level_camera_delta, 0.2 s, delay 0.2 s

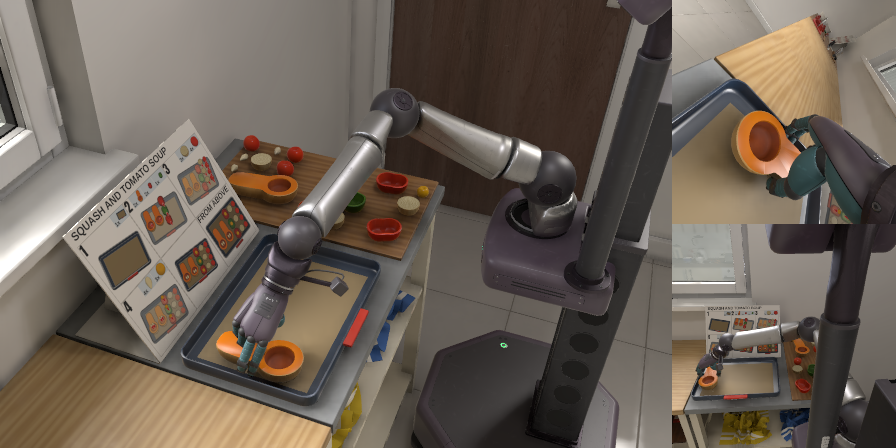R -133 1047 911, -24 97 10, -37 0 -93, 60, tips 15 10 125, 24 86 126, 7 83 125, -10 43 56, -22 42 51. Base. Camera 1080, 1 63 78, 100 -1 0

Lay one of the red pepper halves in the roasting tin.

R499492500500500500503t500498500i500499500m500502500r500499505l501498506 B500500500
